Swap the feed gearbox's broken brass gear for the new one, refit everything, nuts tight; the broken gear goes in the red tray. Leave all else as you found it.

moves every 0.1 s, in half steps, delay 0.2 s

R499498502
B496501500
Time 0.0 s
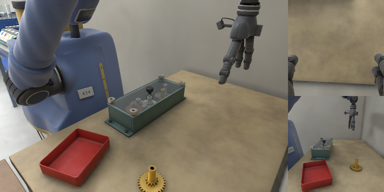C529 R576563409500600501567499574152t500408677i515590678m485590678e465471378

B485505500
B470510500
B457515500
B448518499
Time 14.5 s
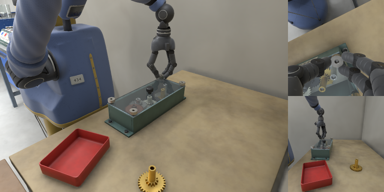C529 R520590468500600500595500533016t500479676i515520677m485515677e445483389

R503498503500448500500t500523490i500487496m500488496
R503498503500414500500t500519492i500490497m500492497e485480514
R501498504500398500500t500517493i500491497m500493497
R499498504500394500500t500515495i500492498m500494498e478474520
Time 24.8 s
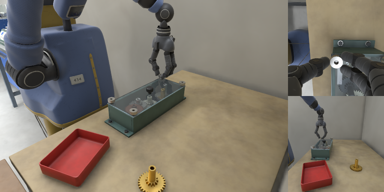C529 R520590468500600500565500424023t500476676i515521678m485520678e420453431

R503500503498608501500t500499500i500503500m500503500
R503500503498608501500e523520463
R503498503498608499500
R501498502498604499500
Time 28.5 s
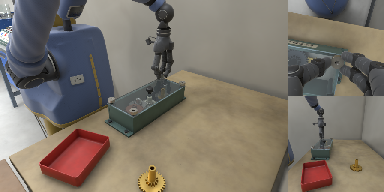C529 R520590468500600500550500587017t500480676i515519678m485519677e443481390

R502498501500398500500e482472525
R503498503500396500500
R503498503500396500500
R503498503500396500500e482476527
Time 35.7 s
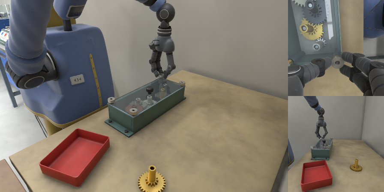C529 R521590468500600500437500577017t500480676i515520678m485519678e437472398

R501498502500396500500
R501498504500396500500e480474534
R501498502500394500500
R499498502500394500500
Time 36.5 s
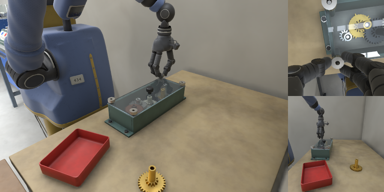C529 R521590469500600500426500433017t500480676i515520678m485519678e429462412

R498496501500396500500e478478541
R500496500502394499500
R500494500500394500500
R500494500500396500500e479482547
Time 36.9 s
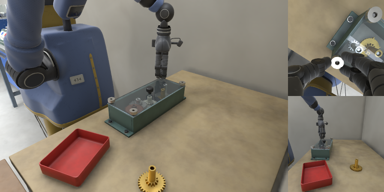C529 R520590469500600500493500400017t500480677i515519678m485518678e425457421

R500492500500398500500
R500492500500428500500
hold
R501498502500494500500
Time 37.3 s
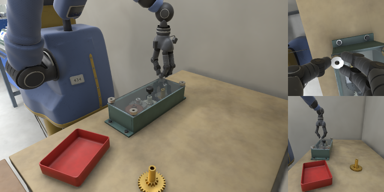C529 R520589469500600500563500423017t500479677i515519678m485518678e420453430

hold
hold
R501476504500514500500e501502481
R508458508500532500500e503508464
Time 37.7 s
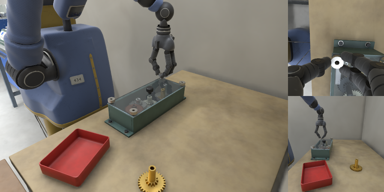C529 R520589469500600500574500432017t500479677i515519678m485518678e419452432

R528456522500562500500e525516471
R547472537498588501500e553526488
R563486550498600501500e572532500
R565500551498602501500e582536504
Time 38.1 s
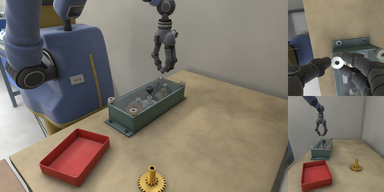C529 R522582470500600501556501417017t500479677i515519678m485518678e421454427

R562512548499602498500e583542503
R557524545499602498500
R544544534499602498500
R529562524498602499500
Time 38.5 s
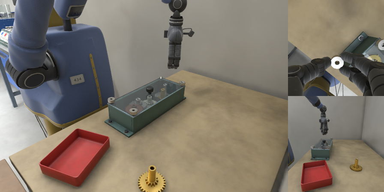C529 R535582480499600500486500401017t500479677i515519678m485518678e437461427

R511574512498602499500
R502576506498602499500
R498576501499598498500e558564454
R497570503499588498500
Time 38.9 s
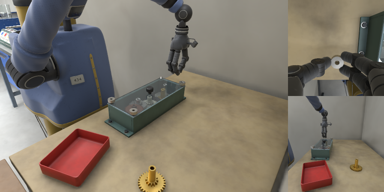C529 R542594485499600500422499437017t500479677i515519678m485518678e453474422

R497552503499562498500
R499534502500534500500
R498516501500514500500
hold
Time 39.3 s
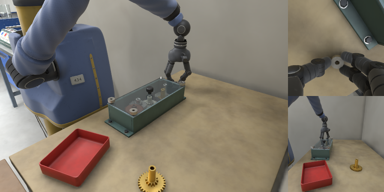C529 R542609485500600500400500493017t500479677i515519678m485518678e464485414

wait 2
Rt500506498i500496499m500496499
R498500501t500499500i500499500m500499500
Rt500498500i500501500m500501500
Rt500498500i500503500m500503500
R501498502t500497500i500504500m500504500
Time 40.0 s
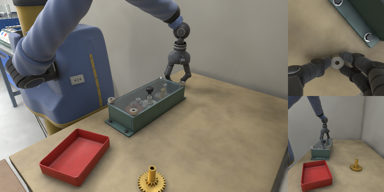C529 R542610485500600500400500499018t500479677i515519678m485518678e465487412

R501494502t500495500i500506500m500507500
R499478502
R498464501500506500500
R498450501500534500500
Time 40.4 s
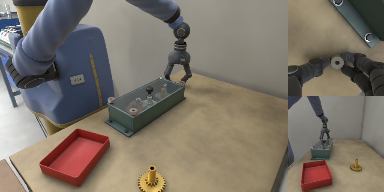C529 R542610485500600500400500499026t500475677i515524678m485523678e465487413

R499444502498564501500
R501440502498584501500e496498493
R501442502500592500500e496500491
R500442500500594500500
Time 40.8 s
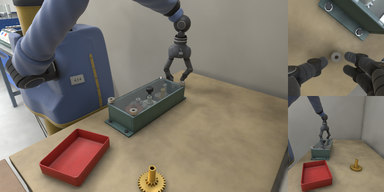C529 R542601485500600500403500522032t500472677i515526678m485526678e463485412

R499444496498592501500e488488501
R498448486498592501500e478478504
R497452474498592501500e469472500
R496464460500594500500e472482487
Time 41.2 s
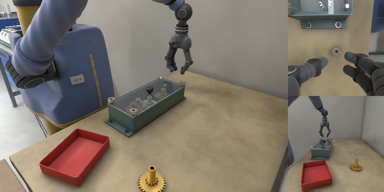C529 R542589484500600501437499578032t500472677i515527678m485526678e461484410

R496476452500592500500e470484481
R499486447498592499500e475492475
R499490447498594499500e484500469
R497496447500594500500e480498470
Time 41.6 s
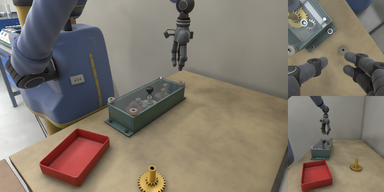C529 R542582476500600501500499600032t500472677i515527678m485526678e454479408

R496498445500592500500e480500472
R496498445498592501500e477494477
R499500447498592501500e486504471
R499504447498594501500e483502473
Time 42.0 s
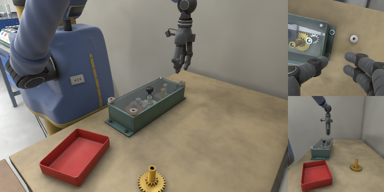C529 R541581465500600501563499578032t500472677i515527678m485526678e449479402

R499510449499592498500e486508469
R498516459498586499500e497518466
R497524472500574500500e511532462
R499520488500546500500
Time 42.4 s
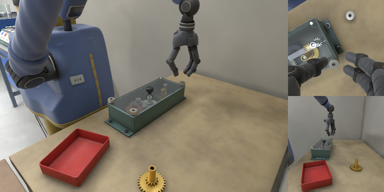C529 R541582453500600500598500522032t500472677i515527678m485526678e446479396

R499508498
hold
hold
R501498502498502501500
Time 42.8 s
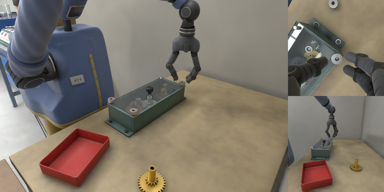C529 R541586449500600501599500486032t500472677i515527678m485526678e447483391

R501502502498516501500
R501506504500528500500
R501510504500522500500
R501510502
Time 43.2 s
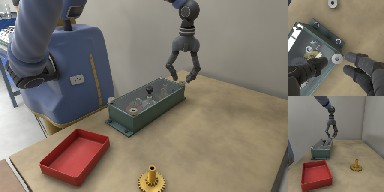C529 R541586449500600500598500482032t500472677i515527678m485526678e447483391

R499510504
R499510504
R501510502
R501510502
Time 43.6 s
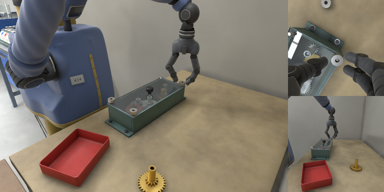C529 R541588449500600500596500472032t500472677i515527678m485526678e449486389

R499510502
R499510504
R501510502
R501498502
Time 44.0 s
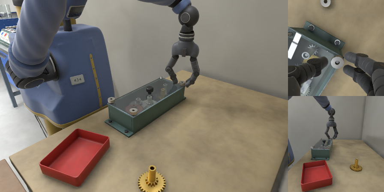C529 R541591449500600500596500473032t500472677i515527678m485526678e450487388

hold
hold
hold
hold
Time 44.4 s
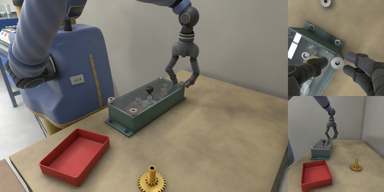C529 R541591449500600500596500473032t500472677i515527678m485526678e450487388

hold
R501496504t500504500i500495500m500496500
R501494504t500510500m500490500
Rt500505500i500494500m500495500
R499496502t500505500i500494500m500495500
Rt500499500i500494500m500499500
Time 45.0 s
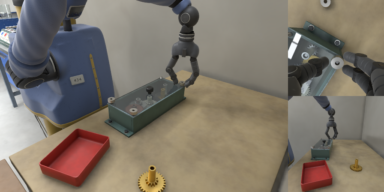C529 R541591449500600500596500473025t500476677i515523678m485523678e450487388

Rt500504499i500498499m500497499
R501498502500492500500t500509496i500495497m500493497
R501498502500458500500t500516493i500489495m500487495
R501496502500422500500t500522490i500484493m500483493e488480518
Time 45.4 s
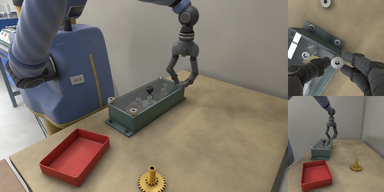C529 R541591449500600500596500473020t500478677i515520679m485521679e450487388

R500496500500402500500t500524489i500483493m500482493
R501496502500396500500t500526488i500481493m500480492e484470527
R502496501501396502500t500528486i500479492m500478491
R502494501501396502500e486468533
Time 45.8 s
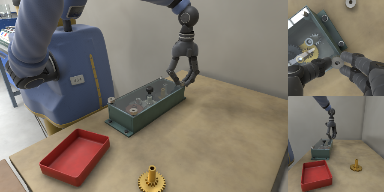C529 R541591449500600500596500528015t500480676i515518677m485518677e447484391

R502496501500396500500
R502496501500394500500t500529486e484470533
R502494501500394500500
R503496503500394500500e484470541
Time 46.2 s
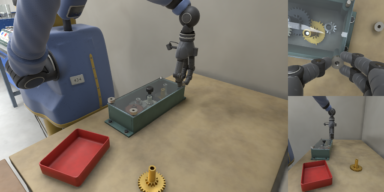C529 R541591448500600500550500586015t500480676i515518677m485518677e444477397

R503496503500392500500
R503496503500392500500e487472547
R503496503500392500500
R503494505500392500500e488474549
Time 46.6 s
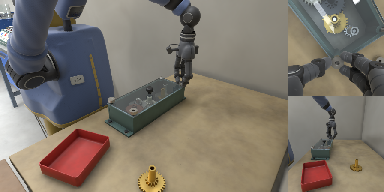C529 R542591448500600500485500599015t500481676i515518677m485518677e440471406

R503496505500392500500
R502496506500390500500e489474552
R502496506500390500500
R502496506500388500500e487478555
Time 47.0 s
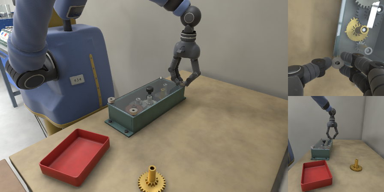C529 R542591448499600500414500551015t500481676i515518678m485518677e438465416

R500496506500386500500
R500496506500388500500e488482557
R499496504502388499500
R499496504502388499500
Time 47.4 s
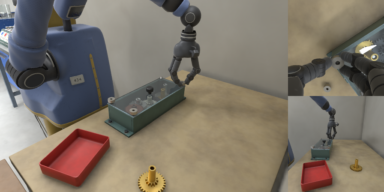C529 R542591449499600499404499472015t500481676i515518678m485518678e435460428

R499494504500386500500e493486560
R499496502500386500500
R499496502500388500500t500527487i500479491e495492561
R498494501502388499500
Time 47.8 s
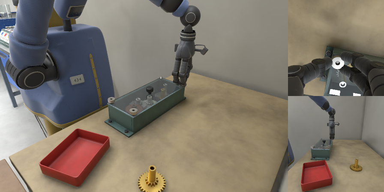C529 R542591450500600500446500416015t500481676i515518678m485518678e432457440

R498494501502390499500
R498496501500396500500
R500496500500406500500e502500522
R500496500500428500500t500515494i500489496m500488496
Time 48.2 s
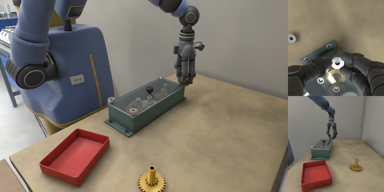C529 R541591450500600500533500406015t500481676i515518678m485518678e431455452

Rt500501500i500499500m500499500e503502487
R502496501500512500500t500499500i500501500m500501500e504502458
R503494503500558500500t500498500i500503500m500503500
R503494503500590500500t500498499i500504499m500504499
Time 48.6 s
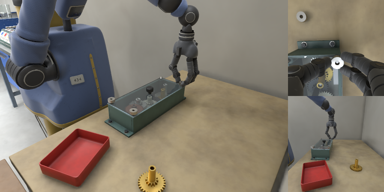C529 R541590450500600500567499426018t500479677i515519678m485519678e431455456

R501496504500606500500t500497499i500505500m500505500
R501498504500612500500t500496499i500504500m500504499
R501498502500614500500t500497500m500502500
R502498501498614499500i500502500
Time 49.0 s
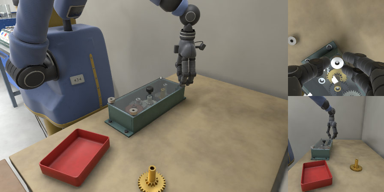C529 R542590450500600500509500400026t500476676i515523678m485524678e431456443

R502498501498614499500e516518448
R502498501498614501500
R502498499500614500500
R500500500500612500500e519524446
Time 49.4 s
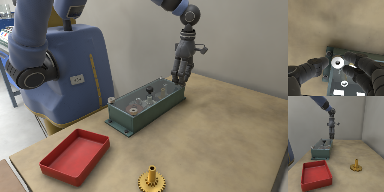C529 R542590450500600500441500419030t500474676i515525678m485526678e433459430

R498500501498614501500
R498498501498614501500
R500498500498610501500e520528451
R500500500498608501500
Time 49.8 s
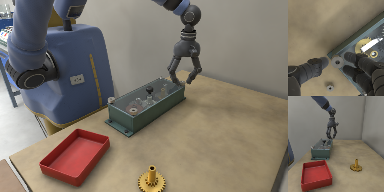C529 R542590449500600500400500499030t500473676i515526678m485525678e436464418

R499498502498608501500e518528458
R499498502499608498500
R498498501499608498500
R496498501498608501500e521532461
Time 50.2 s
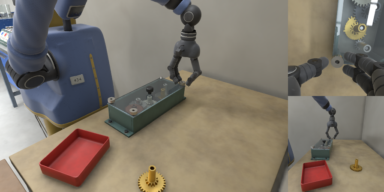C529 R542590448500600500430500571030t500473676i515526678m485525678e440469408

R497498503499608502500
R497498505500606500500e519530468
R497500503500598500500e512522476
R497498503500592500500e511516485
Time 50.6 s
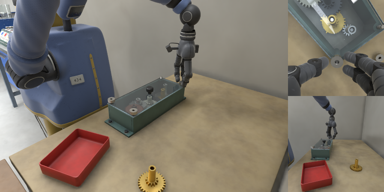C529 R542590448500600500500500600030t500473676i515526678m485525678e443476399

R497498505498590501500
R499500504498594501500e517528477
R499500504500600500500t500501500i500498500m500498500
R497500505500602500500t500509500i500490500m500496500e518532473
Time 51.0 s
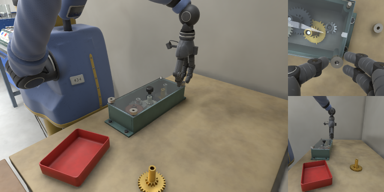C529 R541590448500600500556500583030t500473676i515526678m485525678e445480394

R497500505498602501500m500496500
R500500506498576501500t500504500i500496500m500496500
R501500504500538500500t500498500i500501500m500496500
Rt500507497i500495498m500496498
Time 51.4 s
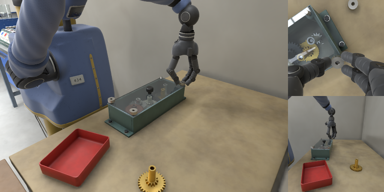C529 R541590449500600500597500524020t500479676i515520678m485522678e449486389

Rt500519492i500486495m500488495
Rt500523490i500483493m500485494
R501498502500474500500t500518493i500487495m500488496e496488509
R502498499500434500500t500516494
